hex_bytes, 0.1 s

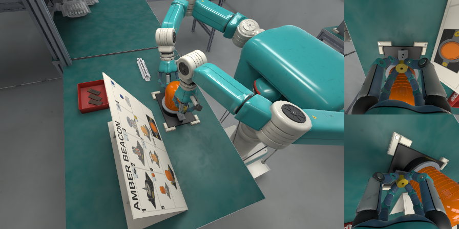R 30 590 590, 12 93 -36, -7 -35 -93, 21, tips 0 -16 122, 16 0 122, 0 18 122, -16 0 121. L 87 551 436, 1 100 0, -41 0 -91, 19, tips 0 16 122, 17 0 122, 0 -16 123, -16 0 123. Camera 1398, 6 81 59, 100 -7 0

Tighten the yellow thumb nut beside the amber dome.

800800800800800800D478007D780D83B80081A80084881A7C48008137FA80B843800800800F86800800800800800800800800800800800800
